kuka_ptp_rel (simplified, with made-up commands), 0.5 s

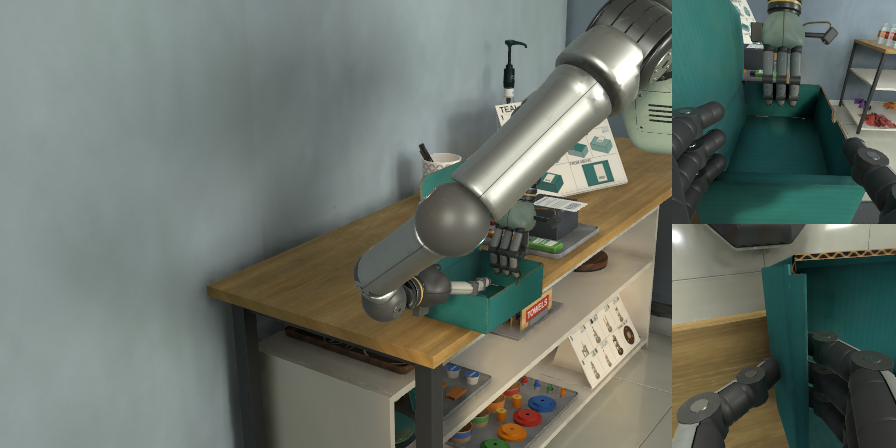R joints 76 37 -114 105 -46 -13 63, 425 -104 798, 0 26 -97, 2 97 26, 4, tips 0 -11 144, 23 12 146, 0 11 146, -23 11 146. L joints 30 49 -68 80 -35 51 105, 425 105 854, -3 -99 -14, -100 3 -3, 91, tips 0 56 145, 23 -54 147, 0 -54 147, -23 -54 146. Torso joints 806. Base. Camera -365 1400 1473, 61 -73 -32, -77 -63 -4

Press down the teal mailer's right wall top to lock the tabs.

R: PTP_REL {A1 0.93, A2 -3.25, A3 -0.11, A4 -0.65, A5 -4.42, A6 -1.27, A7 3.96}
R: GRIP(0.0)
L: PTP_REL {A1 -0.97, A2 1.64, A3 1.96, A4 8.58, A5 2.78, A6 -6.58, A7 5.59}
L: GRIP(92.0)
L: SET_ring({ring_x 0.0, ring_y 1.2, ring_z 1.2})
